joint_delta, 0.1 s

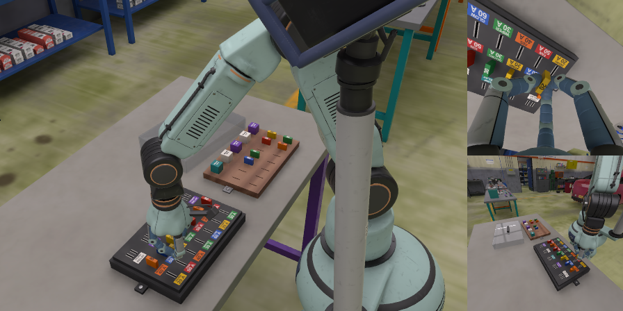R joints -39 13 123 -7 40 -46, 294 243 102, -1 -1 -100, 0 100 -1, 2, tips 0 -13 144, 5 5 144, -5 5 143. Torso joints 289. Base. Camera -170 766 904, 40 -68 -62, -86 -51 0

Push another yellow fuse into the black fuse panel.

R481534482502482519545t500535473i464476454m536476456 B500500500
